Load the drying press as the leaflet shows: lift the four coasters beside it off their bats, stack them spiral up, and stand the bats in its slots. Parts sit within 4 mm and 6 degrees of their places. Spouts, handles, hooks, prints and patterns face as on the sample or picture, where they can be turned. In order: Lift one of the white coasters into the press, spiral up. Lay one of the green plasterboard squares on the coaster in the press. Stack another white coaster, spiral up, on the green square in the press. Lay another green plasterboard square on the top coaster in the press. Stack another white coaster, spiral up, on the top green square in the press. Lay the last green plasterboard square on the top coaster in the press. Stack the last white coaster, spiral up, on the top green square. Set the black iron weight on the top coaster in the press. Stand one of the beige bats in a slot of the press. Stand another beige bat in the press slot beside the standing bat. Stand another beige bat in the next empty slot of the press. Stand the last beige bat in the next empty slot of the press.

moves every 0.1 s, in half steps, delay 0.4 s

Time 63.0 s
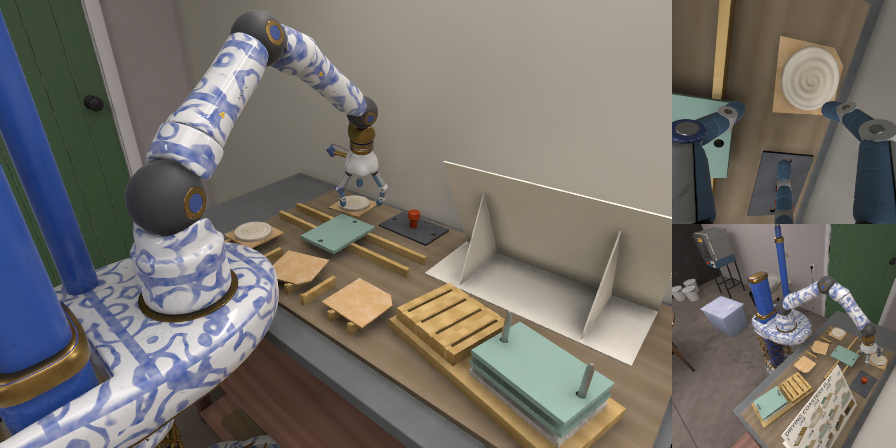C528 R509623524500596527587486548094t500444647i547527647m453528647e461517458

R499516566506498499500
R501510542504498498500
R504502519
hold
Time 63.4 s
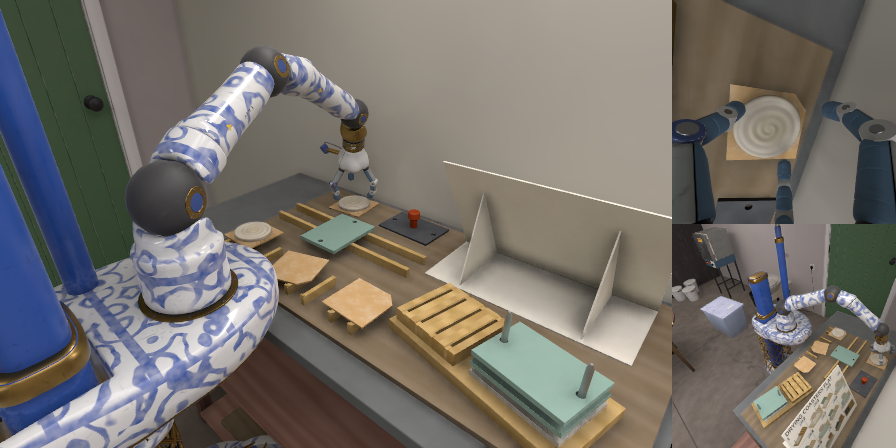C528 R504628547499595530584484552094t500444647i547527647m453528647e461532468

hold
R500500500
hold
R500508502502500500500
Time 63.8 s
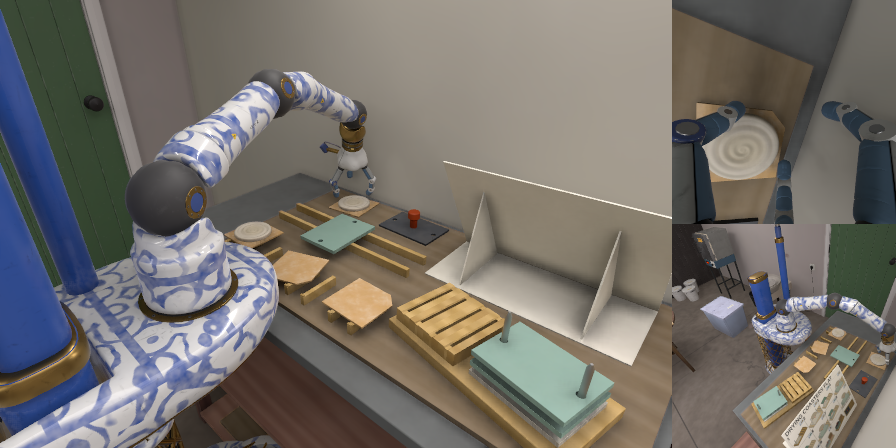C528 R504630555499595532583483552094t500444647i547527647m453528647e462543471

R502516500
R503516492
R502510484500502500500
R501504474
R502502466
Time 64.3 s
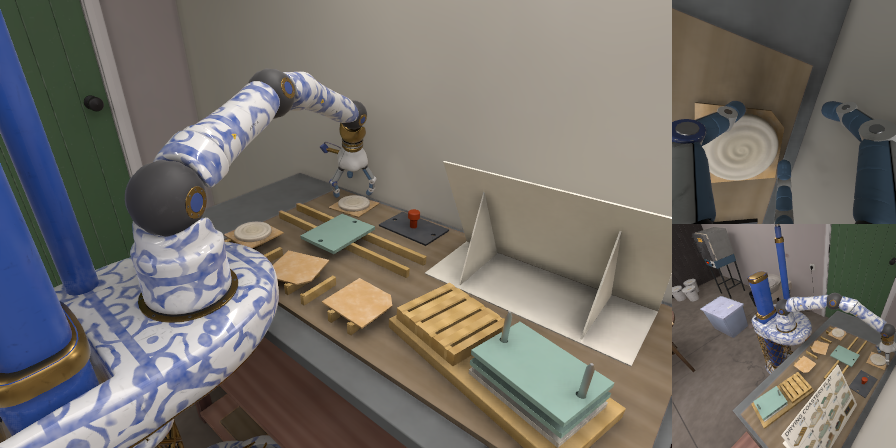C528 R504630555500595533583482552094t500444647i547527647m453528647e463543471

R502498458
R503498456
R502500462
R503500470t500497500i503502500m497501500
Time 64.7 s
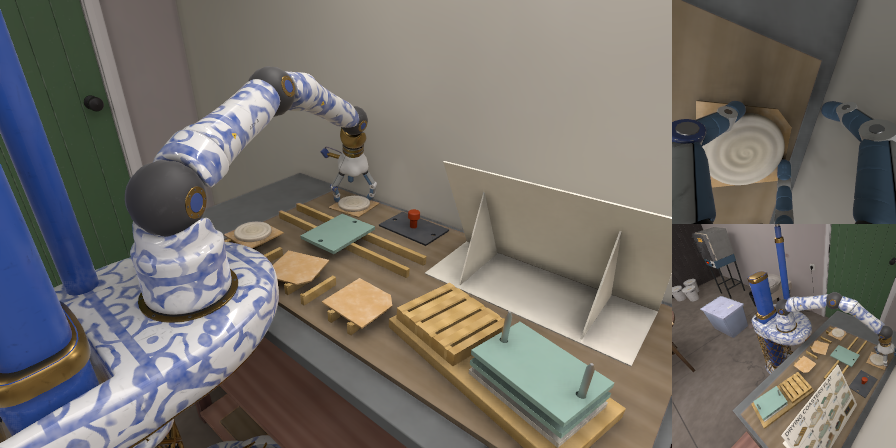C528 R505633552500594533584482551094t500445647i547527647m453528647e463541470

R502500482t500491500i508505500m492504500
Rt500488500i511507500m489506500
Rt500491499
hold
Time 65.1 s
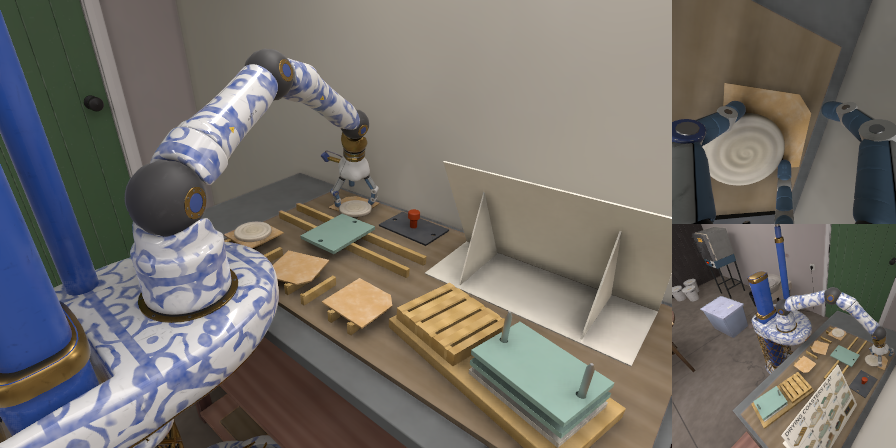C528 R505633543500594533584482551094t500445647i547527647m453528647e463533467

R500498500
hold
hold
hold
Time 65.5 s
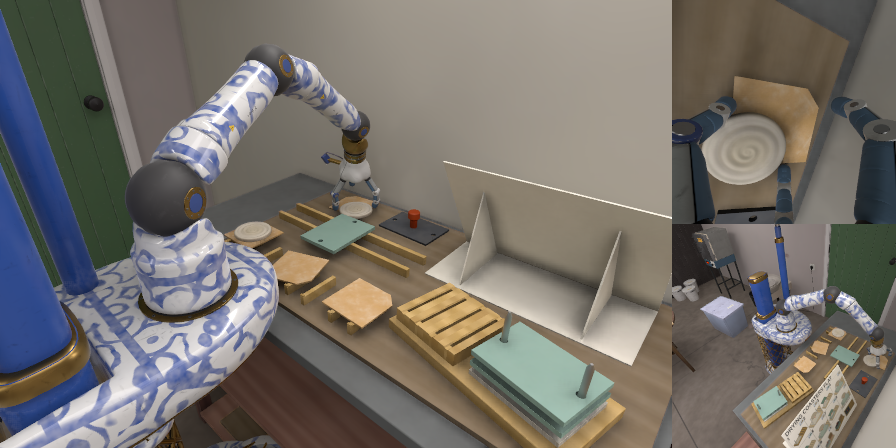C528 R506633541500594533584482551116t500433647i557533647m443533647e463531466

R500500498494500499500
R500500496486500499500
R501500492474500497500
R501502490466502498500
R501504492470502499500
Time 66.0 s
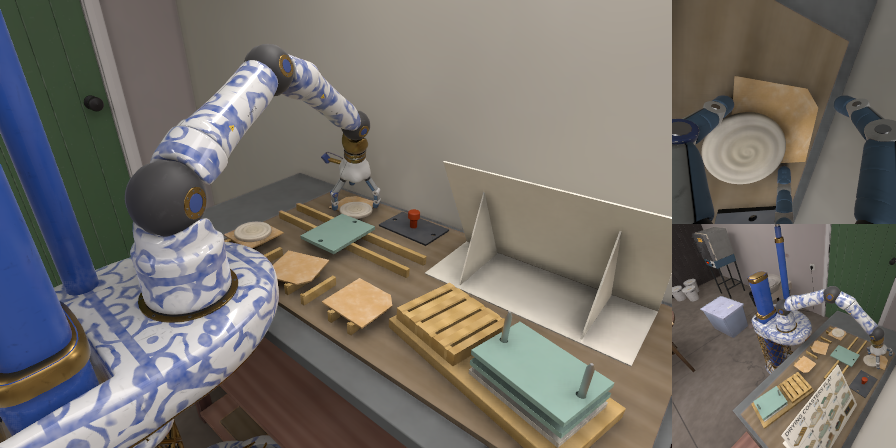C528 R506633541500594533584482551119t500432646i558534647m442534647e463531466

R501506494480500498500
R500510496490500499500
R500514498t500507500i499499499m501499499
R500512498t500509500i494496499m506496499
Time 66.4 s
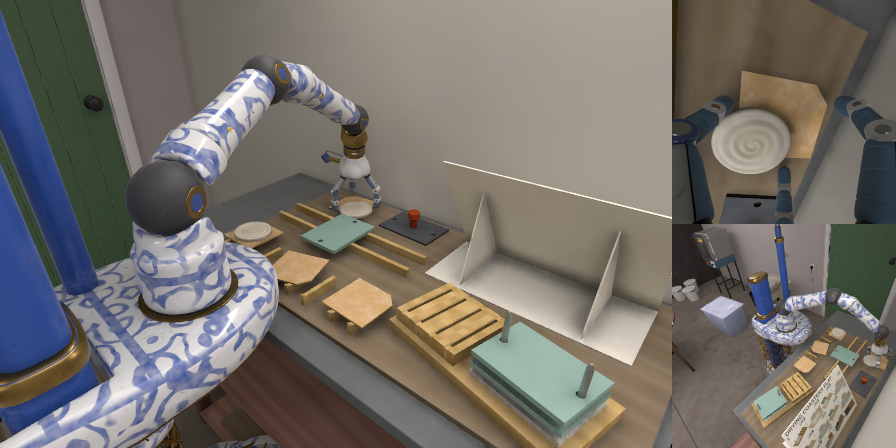C528 R506633539501599517584490553119t500432646i559534647m442534647e460538470

Ri490494500m509494500
R500500498t500508500i495497500m509495500
R500500498t500495500i495497500m499500500
R500500496t500497501m503497501
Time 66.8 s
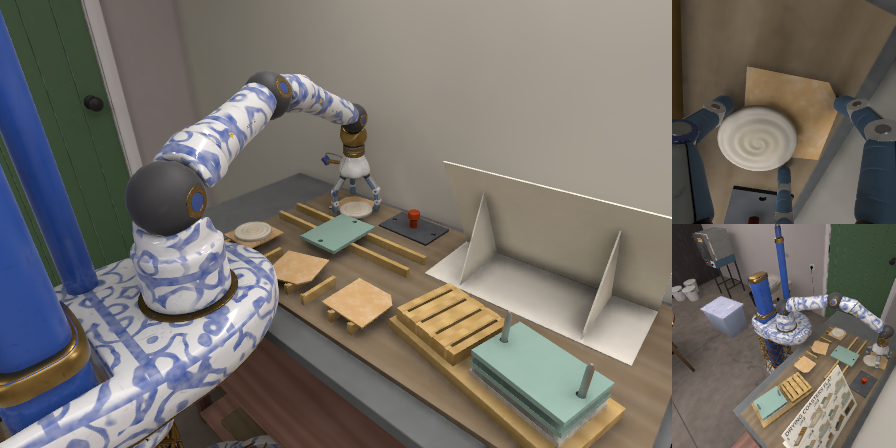C528 R506635538502600507584495553118t500434646i558534647m442534647e461544472

Rt500502501i493496501m507493501
Rm508494501
Rt500508500i493496500m509494500
Rt500509500i494497499
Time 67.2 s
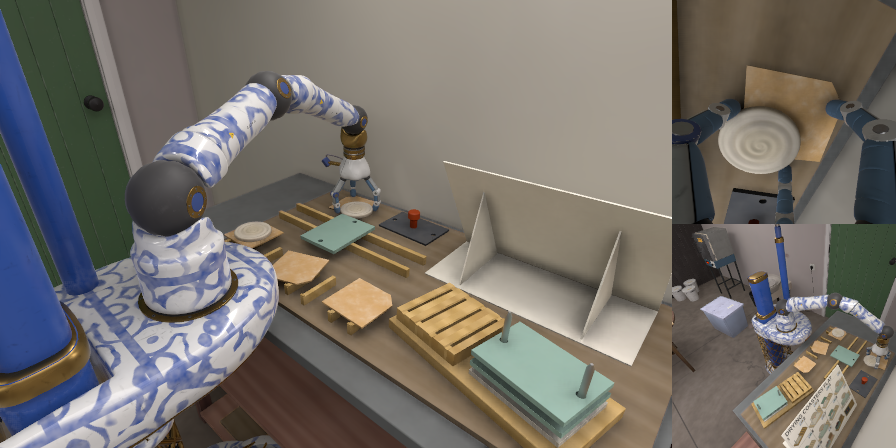C528 R506636538502600508584495553105t500439646i550529646m447532646e461544472

Rm508493500
R500498500t500507500m507491500
R500488498m506490500
R500478496
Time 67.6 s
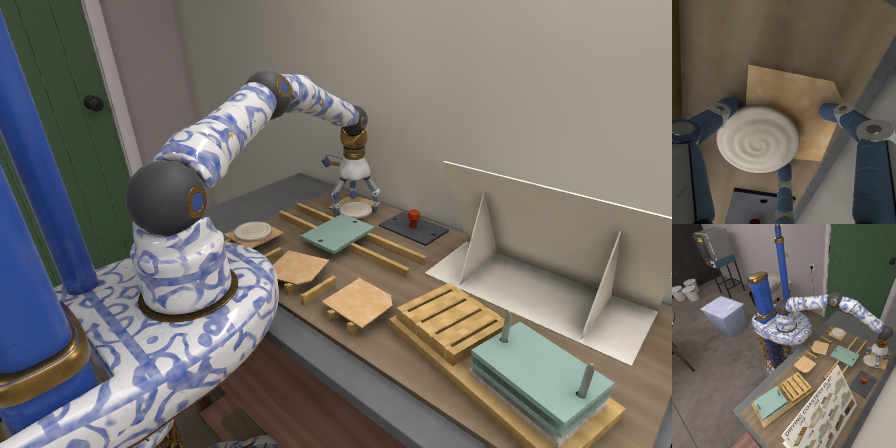C528 R506636537502600508584495553099t500437647i544525647m450531647e461544472

R501476488
R503476476t500506501i502501501m504492500
R505466454t500505501i503501501m503493500e484442484
R507458430t500504500i503501500
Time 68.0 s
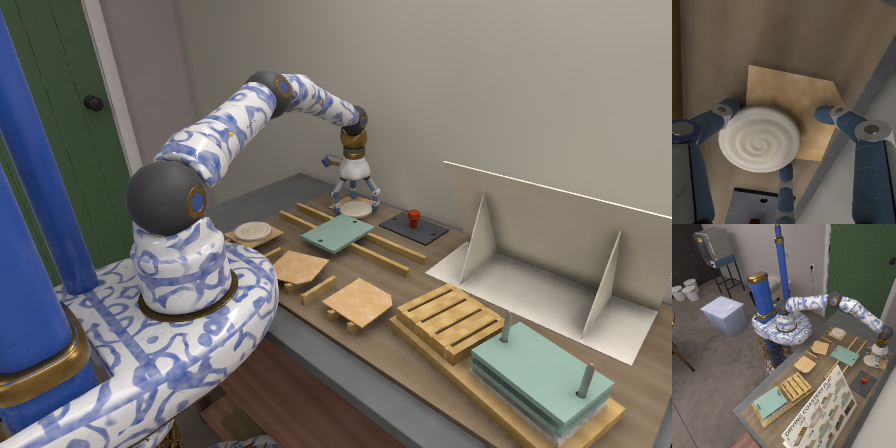C528 R506635537502600508584495553095t500438646i540523646m451532647e460543472

R513452413t500506500i501500500m505492500
R516450403t500508500i498499500m507491500
R521452400
R525456396
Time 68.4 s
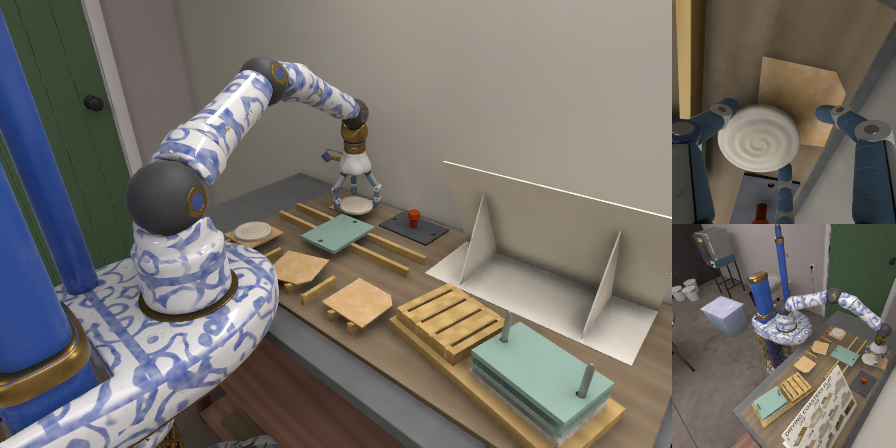C528 R507630532502600508584494553097t500437647i541524647m450531647e459535470

R529458397500500500500
R531460397
R533464395
R535468395498500502500t500506501i501500500m506492500
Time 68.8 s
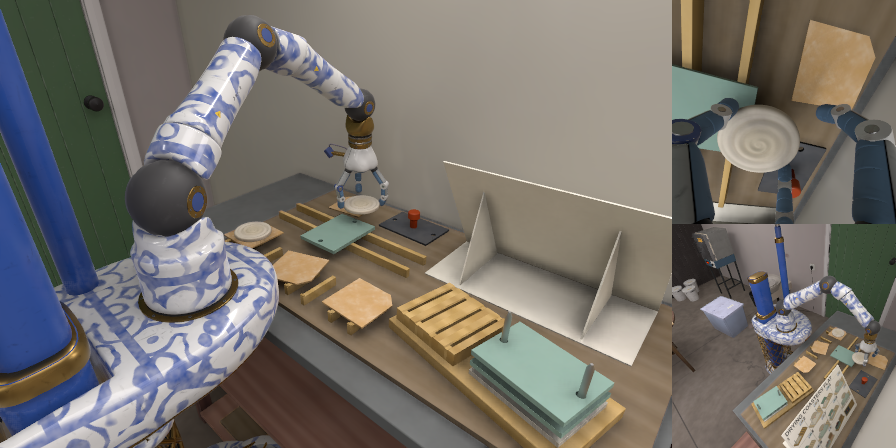C528 R510620513502600509584494553097t500438646i541524647m449531647e457517460

R537470395m505492500e511468453
R537470395i501501500e511472455
R539472396e513474453
R541474396500500500500m506492500e517478454
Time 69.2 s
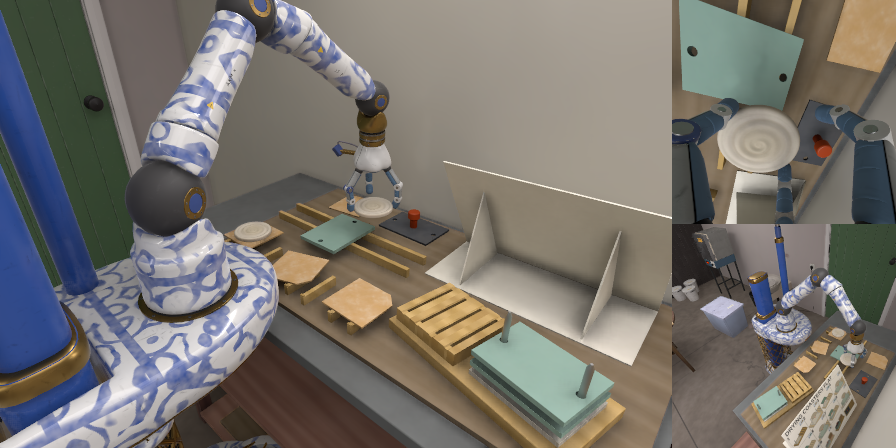C528 R516612491502600509584493553096t500438646i540523647m449531647e459504448

R541476396t500508500i499499500m507491500
R539478396
R541480396
R543482398500502502500
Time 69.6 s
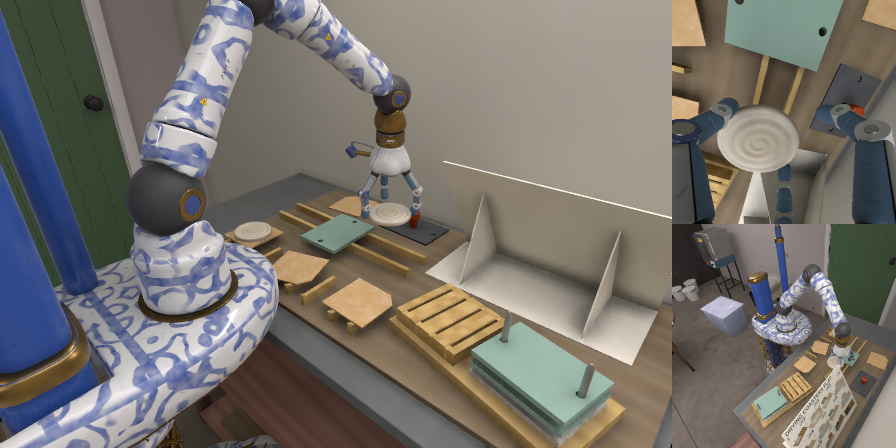C528 R524606469501600509584494553097t500437647i541524647m449530647e461498438

R543482398
R543484398500500500500t500506500i501501500m505492500
R543486396m505493500
R545490396500500500500i502501500
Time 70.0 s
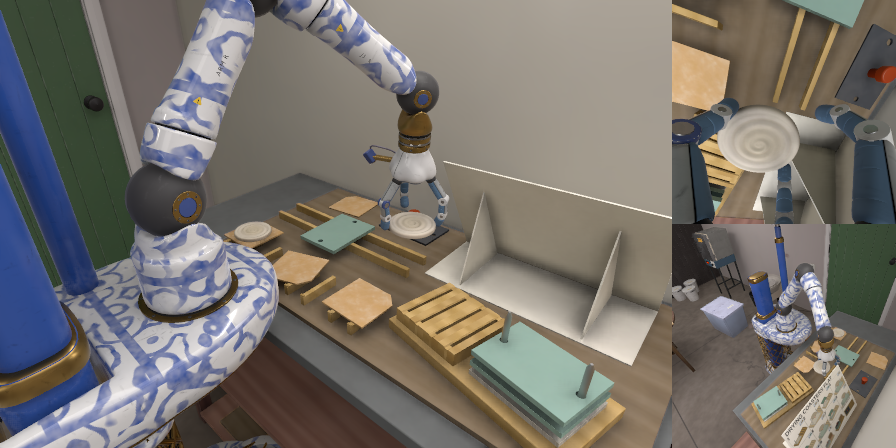C528 R531602450501600510584494553096t500438647i541523647m449530647e465494428

R547492396
R547494396500500500500i501500500e541520472
R547496398i499499500m507492500e543524470
R547500398500500498500t500507501i498499500e548526465
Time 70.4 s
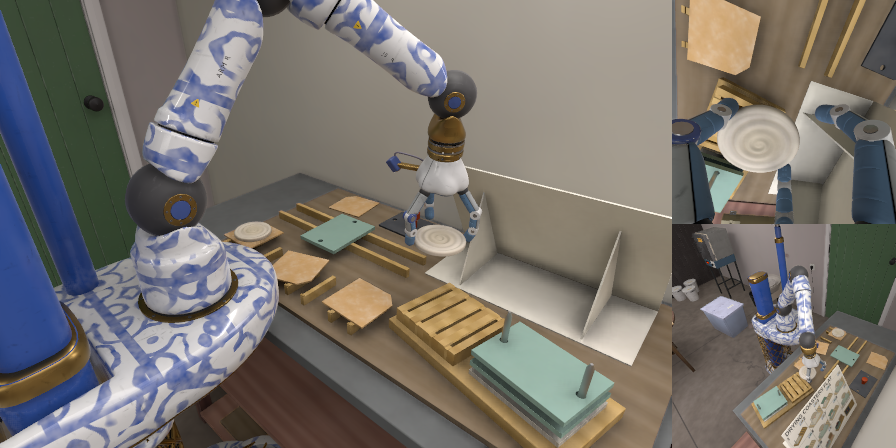C528 R541598425500599510585494553097t500437646i541524647m449530647e471494420

R547504398m508491500e551530459
R547510398e553536457
R544520406500500500500m507492500
R539528416m506492500
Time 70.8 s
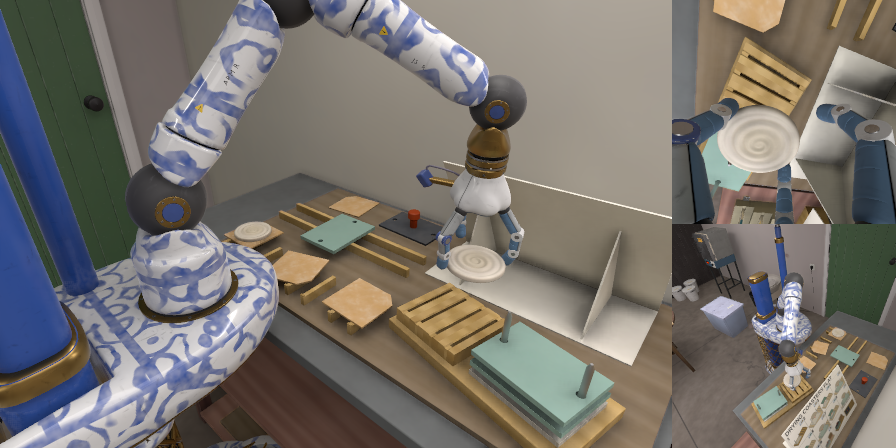C528 R551597403500599510585495553097t500438646i542524647m449530647e480498413

R531538435i501501500
R523542452500502498500t501506500m505493500
R513548473
R505550488i501501500
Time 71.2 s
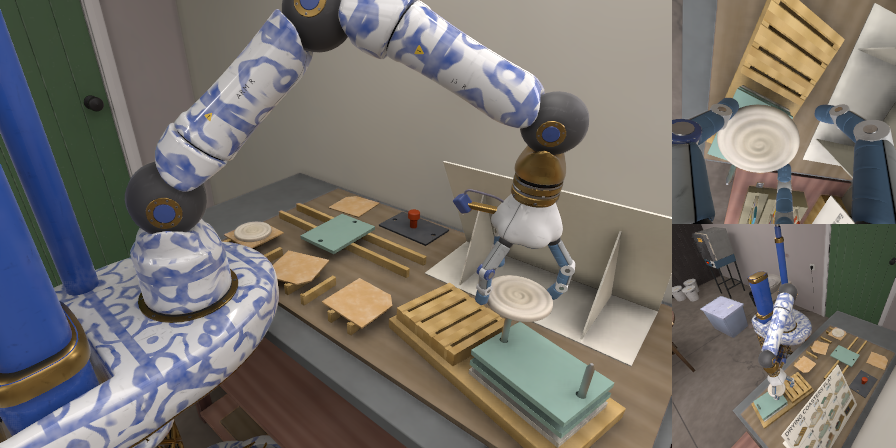C528 R560599382499599511584495553096t500437647i540523647m449530647e491506404

R502544496
R500534500
R500518500
Rt501507500i499499499m507492500
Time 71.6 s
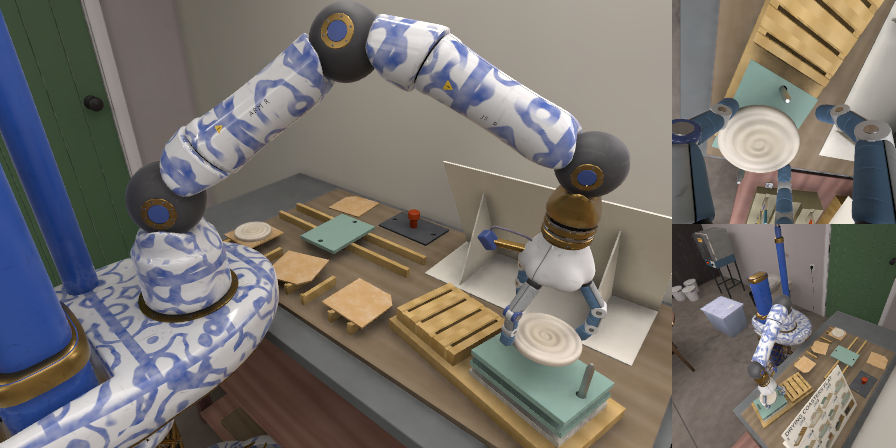C528 R565606372499599511585495553097t500437647i541524647m449530646e499514397

hold
Ri499499500
Rm506492500
Ri501501500m505493500
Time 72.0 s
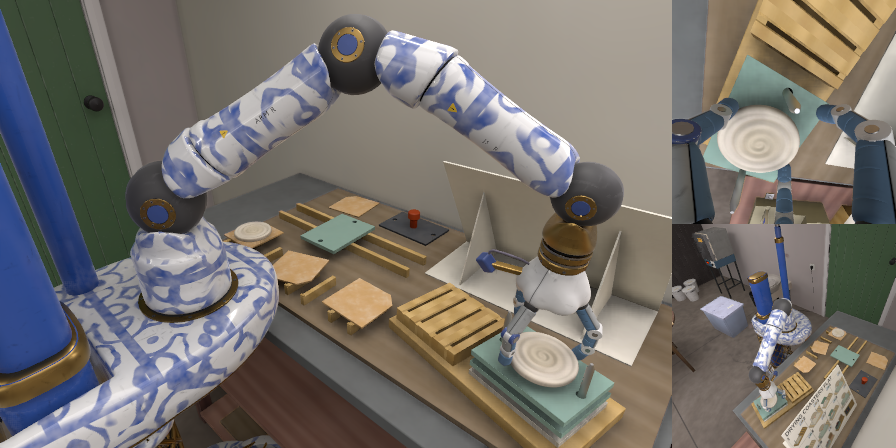C528 R566615371500599511585494553097t500437647i542524647m449530646e501517396

R500502502t500505500i502501500
R500506502m505494500
R500510502500498500500t500503500i501500500m502497500
R500510502t500501500i499499500m501500500
R500506502t500499500i499500500m499500500
Rt500498500i501501500m499500500
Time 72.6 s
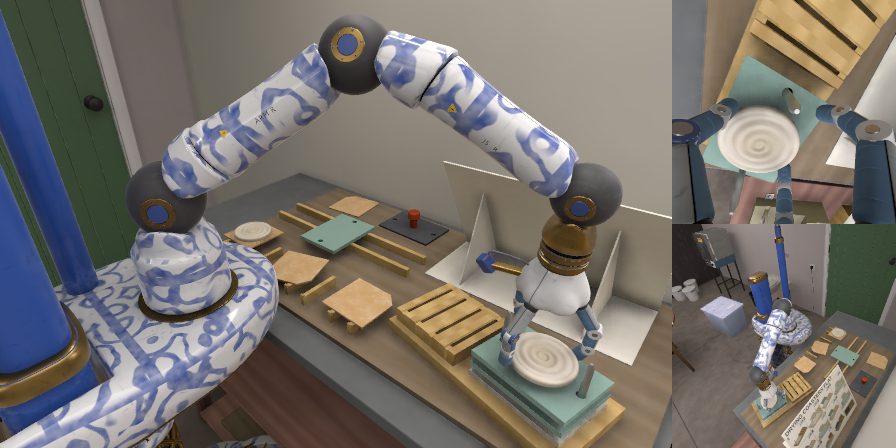C528 R566616371500599511585494553097t500437646i542524646m449530646e501517396

Rt500498500i502501500m498500500
R500498500t500497500i503502500m497501500
Rt500494500i511507500m493504500
Ri516509500m492504500
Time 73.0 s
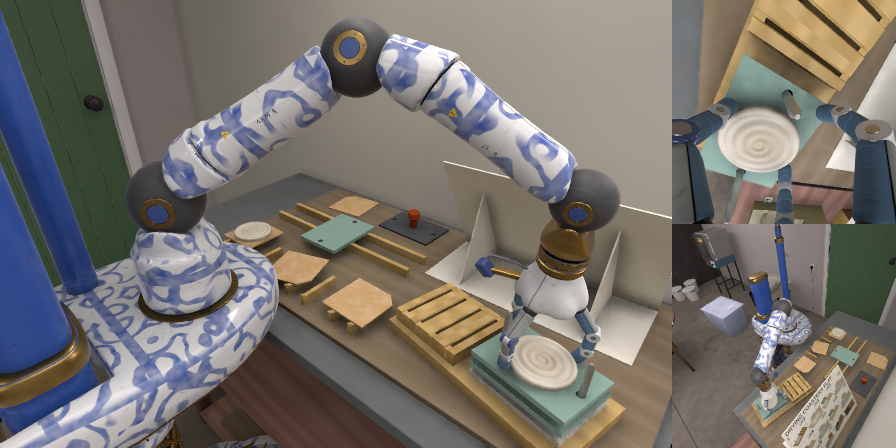C528 R566618372500599511584494554099t500436646i541524646m448532646e502518396

Rt500498500m495502500
Rt500501500m499500500
Rm501499500
hold
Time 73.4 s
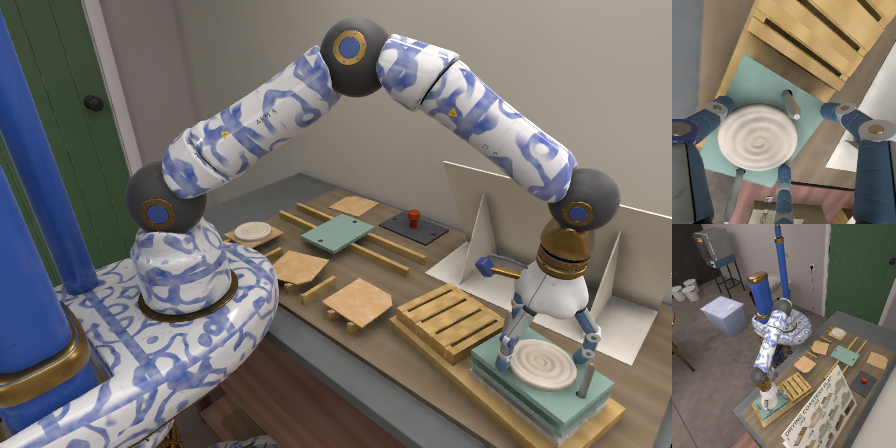C528 R566617372500599511584494553111t500431646i548528647m443534646e502518396

R500496500t500498500i502501500m499500500
R500484500500502500500m499501500
R498472502500504500500i502501500
R496466504500504502500
R493468511500504502500t500498500i503502500m497501500
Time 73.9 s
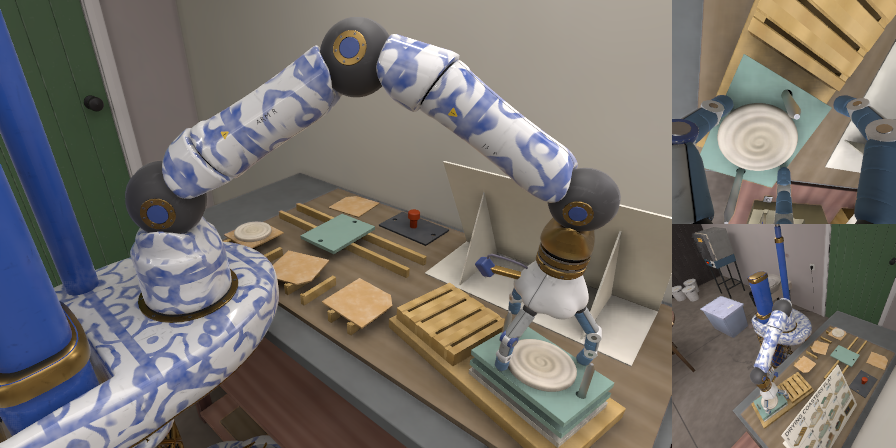C528 R566617372500599511584494553120t500431646i559534646m440534646e502518396

R483476524500506502500t500492500i507504500m493504500
R472482537500508502500t500493501i508505500m492504500e474472533
R462482552498514502500t500494500m495503500
R455482566498522504500t500498500i502501500
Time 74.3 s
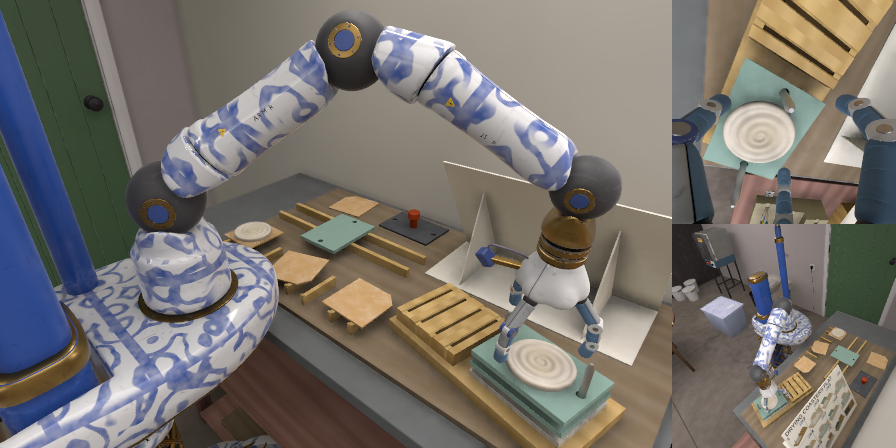C528 R565613372500599511585494552124t500429646i560535647m440535646e500516397

R450484573495528506500
R445488579495532506500
R443492580495534508500
R441496582493538507500
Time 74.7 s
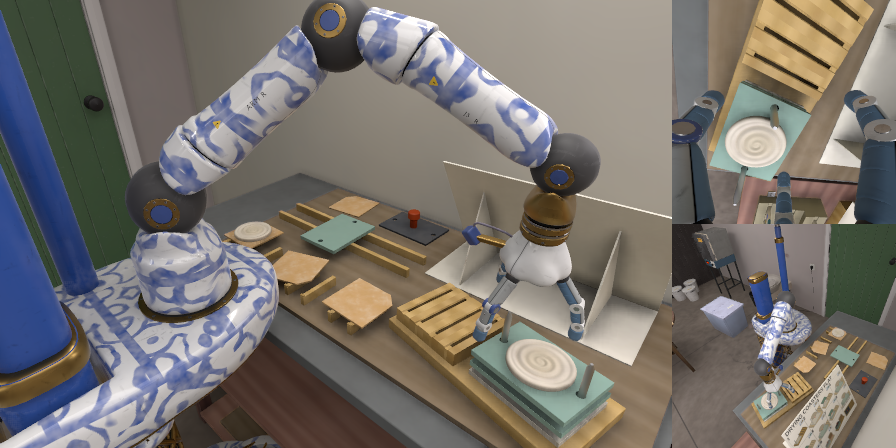C528 R560608379500599511589495546142t500421647i569540646m431539646e495510403

R439500586493542507500
R436502590493546507500e443484560
R436504592491548507500e443490562
R436506594491550505500e443492558
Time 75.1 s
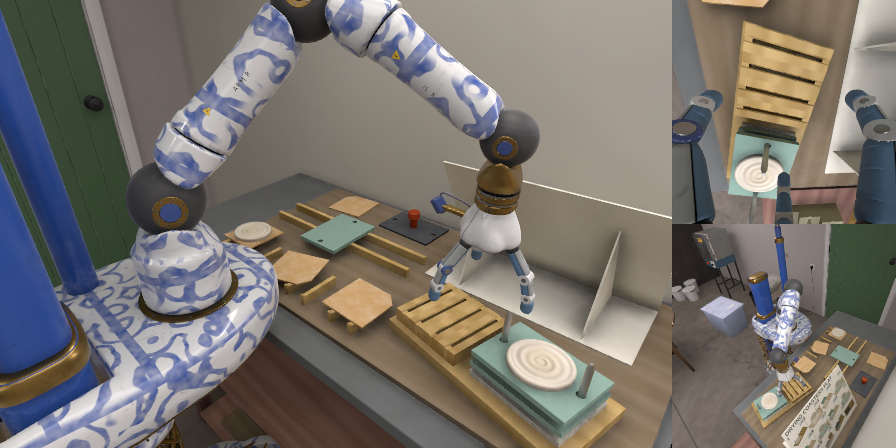C528 R549606395499600508597499525142t500421646i569540647m431540646e484502414

R434510591491552505500
R434512591491554505500
R436516592489552505500
R436518592490552503500
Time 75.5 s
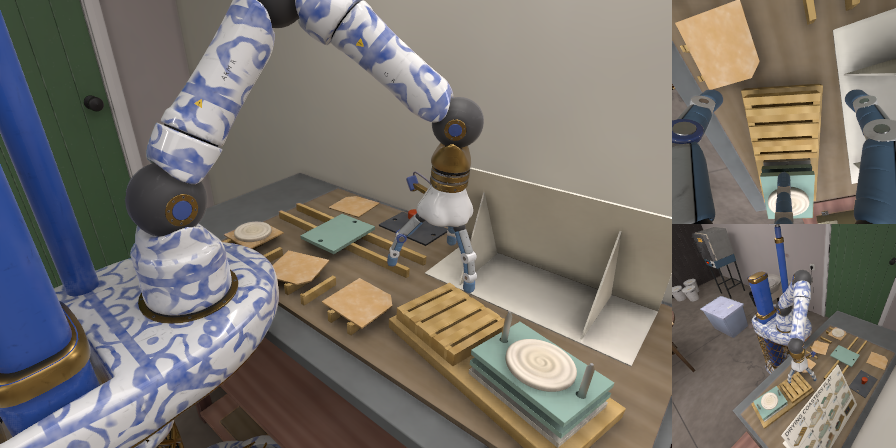C528 R536606414497600503600503492142t500421646i569540647m431540646e473498426

R436518592490552503500
R436520590490550501500e443524558
R436524590492548501500e443530558
R439524586492546501500
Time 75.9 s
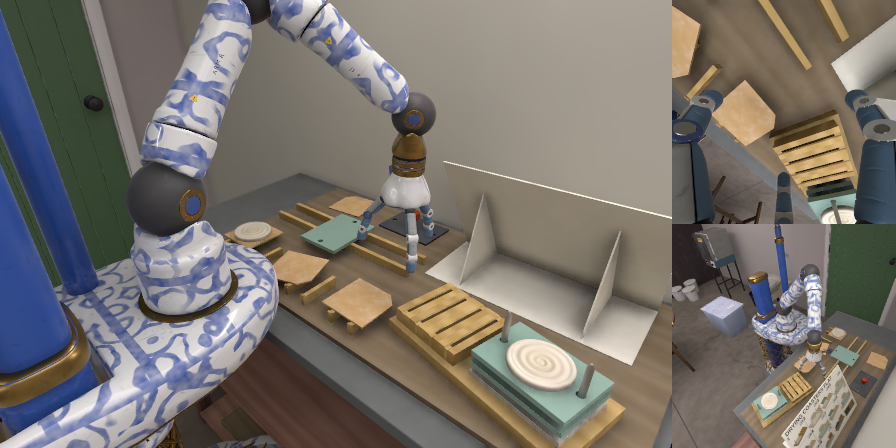C528 R522609433495600498589504455142t500421646i569540647m431540646e461498438

R441524582492540501500
R445526579492536499500
R448530575494534499500
R448532571494530499500
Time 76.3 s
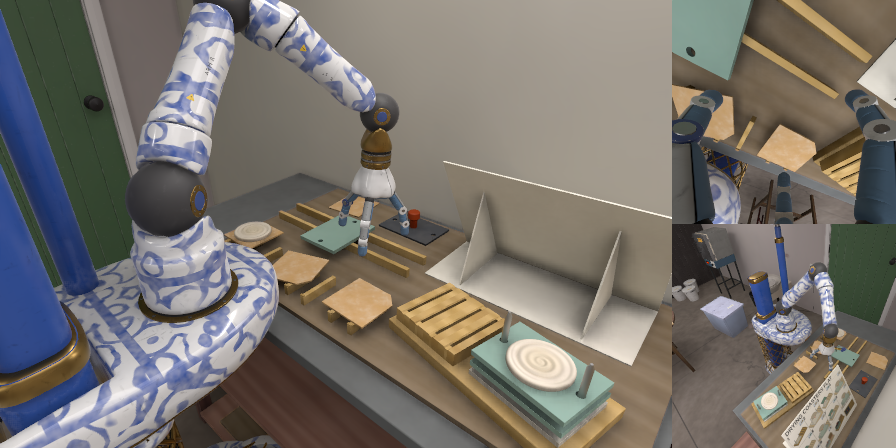C528 R509613453493600494567500426142t500421646i569540647m431540646e449502450

R453536565496526500500
R458534558496522500500
R471526541498514500500
R483518524500508498500
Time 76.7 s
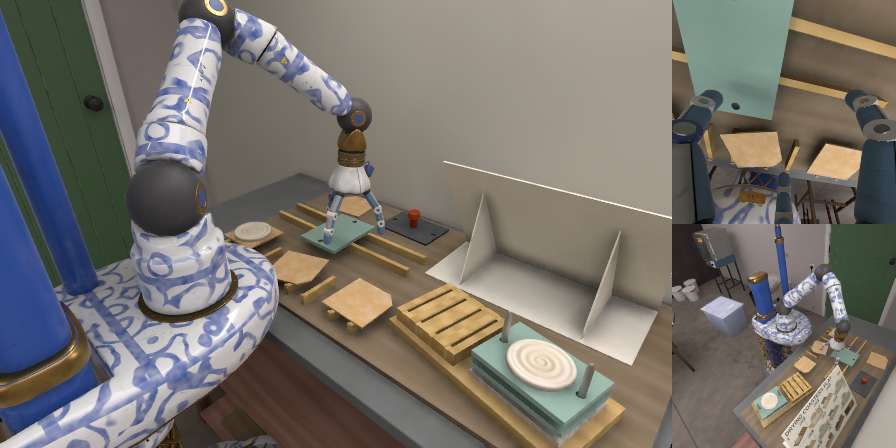C528 R498618468492599490547495412142t500421646i569540647m431540646e439509459

R493508509
hold
hold
R500508500500500502500
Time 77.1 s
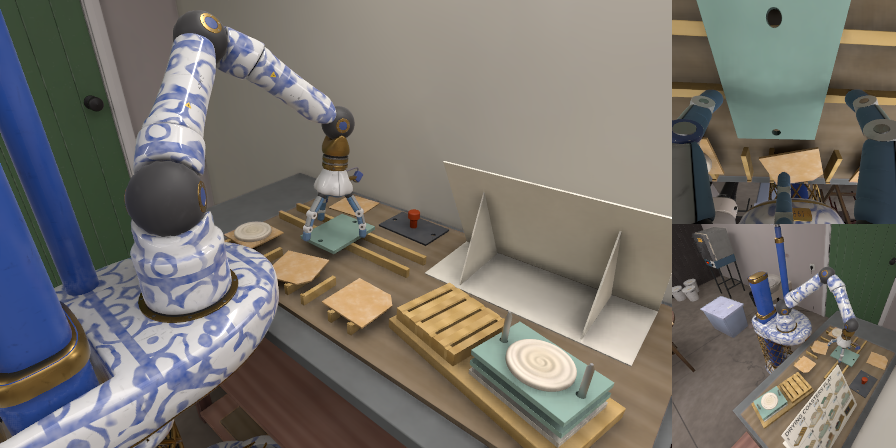C528 R488625482490599488530492405142t500421646i569540647m431540646e433516465

R500516502e501516510
R502518502
R502516500t500504500i497499500m503498500
R502510500t500510500i492496500m508496500
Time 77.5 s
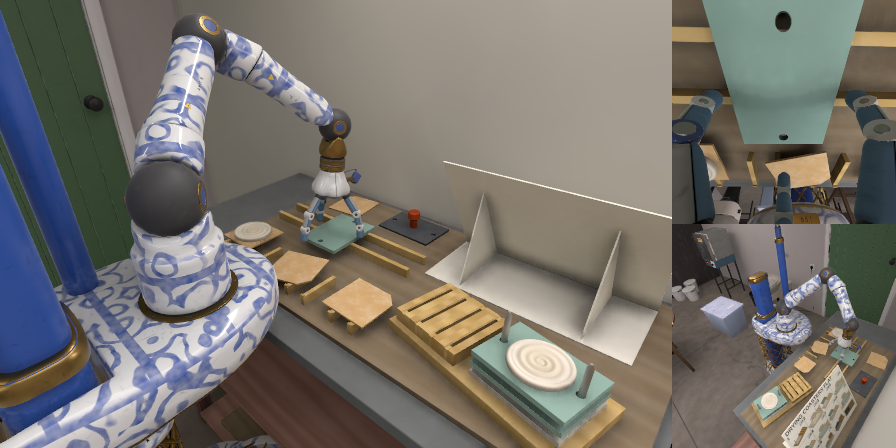C528 R487627483491599489528492404142t500421646i569540647m431540646e433517466

Rt500512500i490494500m511494500
R502500502t500502501i498499501m502499501
Rt500502502i495495503m503498502
R502500502t500504503i492492504m504497503
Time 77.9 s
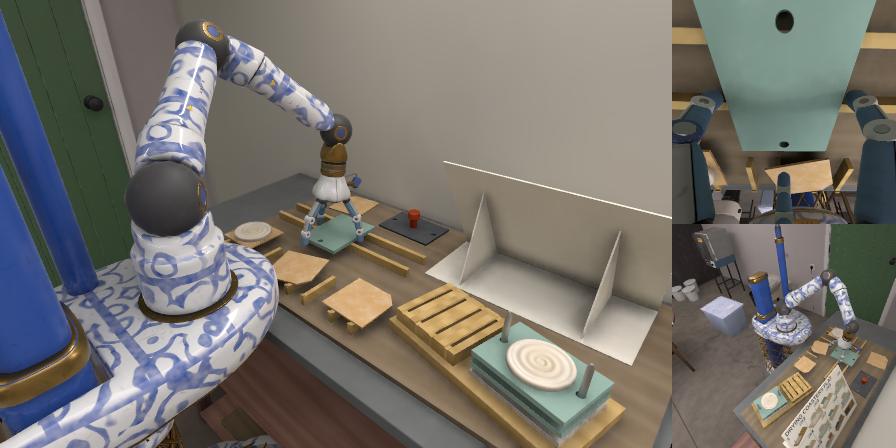C528 R487630483490599488528492404141t500422646i568539647m432539647e433520467

Rt500505502i492493503
Rt500507501i492493502m506497501
hold
Ri493492501
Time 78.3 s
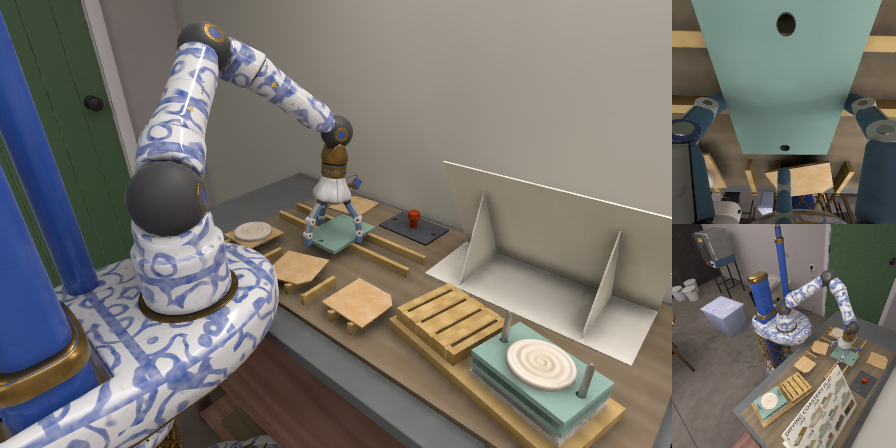C528 R488631484490599488528492404130t500427647i564538647m439535648e434520468

hold
R500498500
R500488500
R502478498500498500500t500507501i494491502
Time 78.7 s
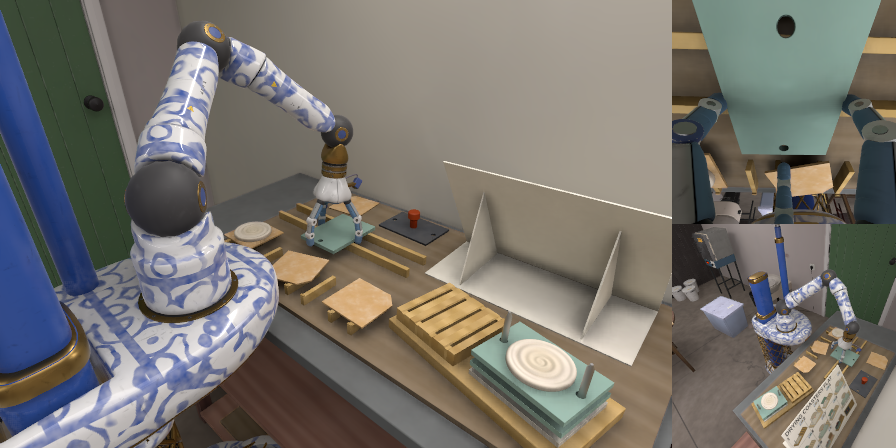C528 R488631484490599489528492404122t500427647i562538647m446531649e434520468

R505476494500496500500
R509480487
R522484468500496500500
R534484447500492500500
R548480427500486498500i494490502
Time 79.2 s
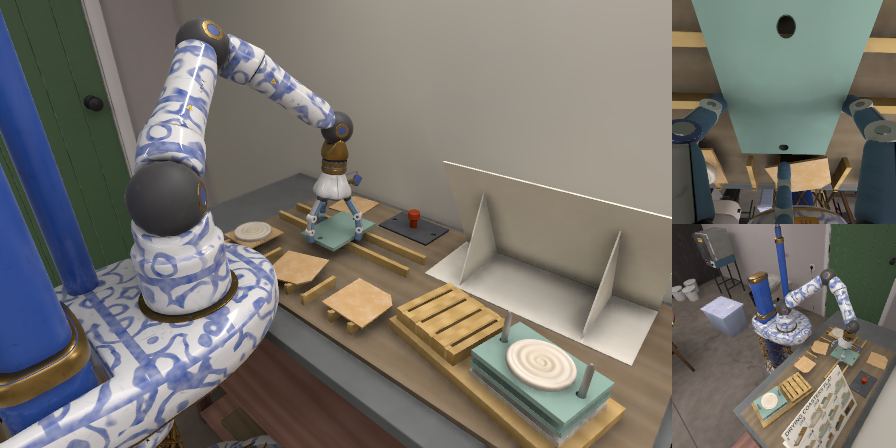C528 R488628484490599489529492405122t500427647i562538647m446531649e433519467

R555476415502480498500
R560472410502476500500e541470470
R560470410502474500500e541472470
R560470410502474498500
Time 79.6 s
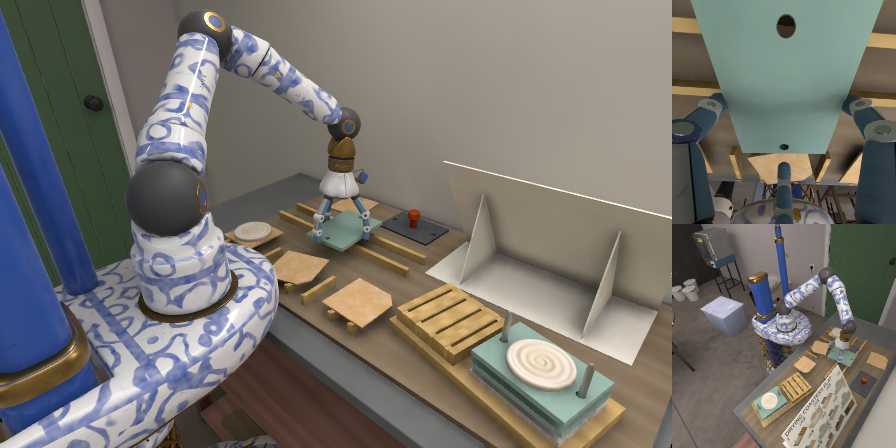C528 R492625477490599488532492406122t500427647i562538647m446531649e436516464

R560472408502472498500
R558472408500470498500
R558470410500468498500
R558470410500468500500
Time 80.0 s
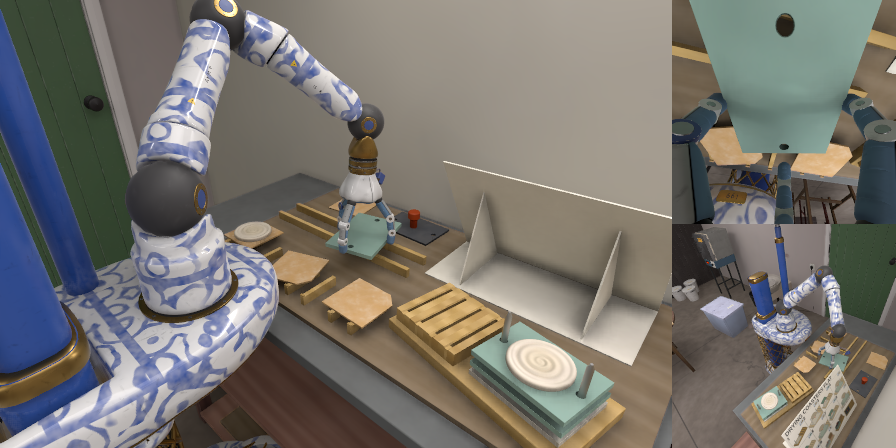C528 R506619456493599489549494413122t500427647i563537647m446531649e445509458

R560472408500468500500
R560472410500468498500
R560472410500466498500e543490458
R560472408500466498500e543494458
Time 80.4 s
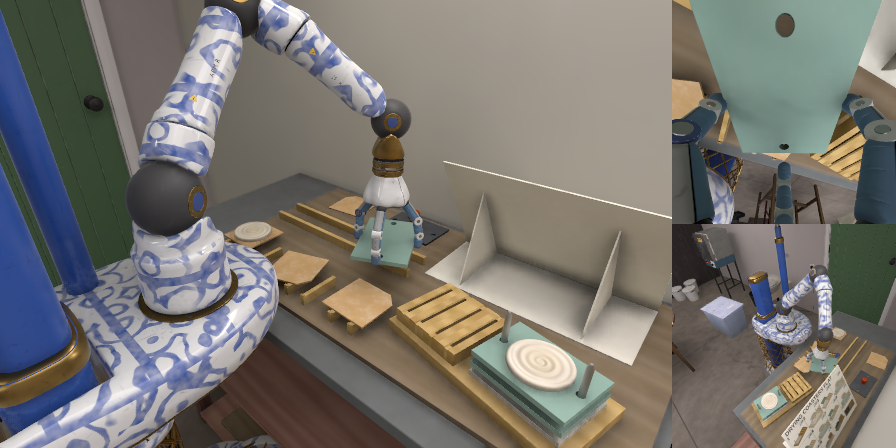C528 R518613437496599489567494426122t500427647i563537647m446531649e454503449

R560474408500466498500
R560474410500468498500
R560474410498468498500t499507501i494490502
R560476408498468498500
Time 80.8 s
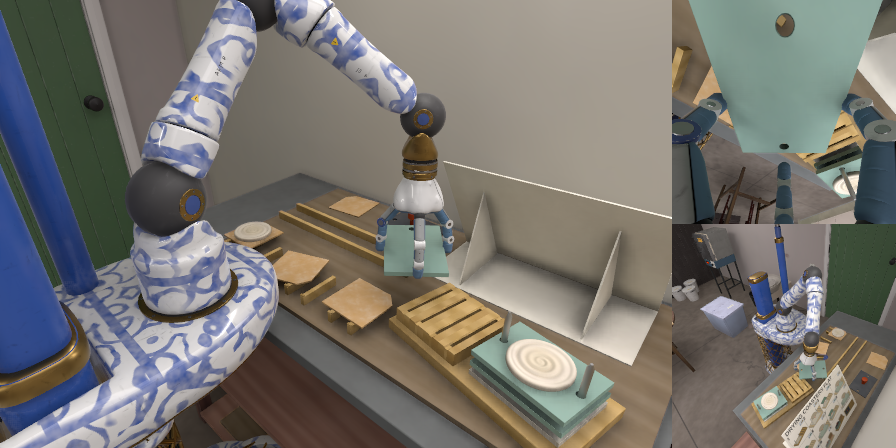C528 R531607418499599488583494445122t500427647i563537647m446531649e464500439

R560476408498470498500
R560480408498472500500
R560484408498472500500
R562488408500474498500
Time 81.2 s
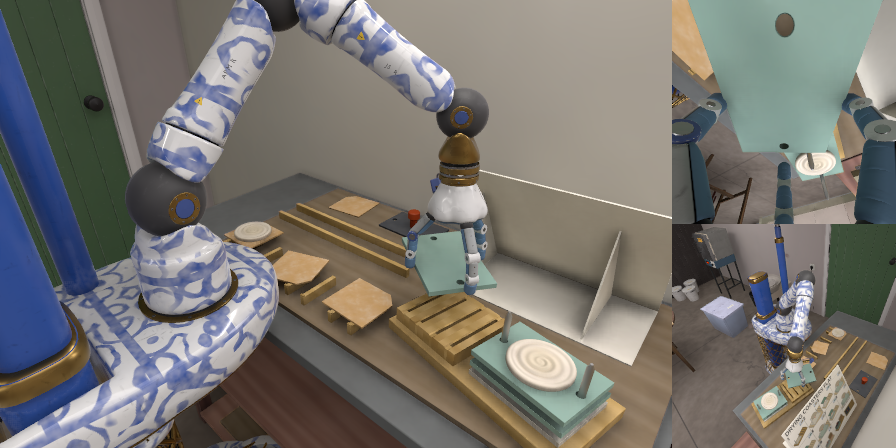C528 R543602398503599488594493466122t500427647i563537647m446531649e474499429

R560492408500476498500e550532447
R558500412498478498500
R550510423498482498500
R538514442498488498500
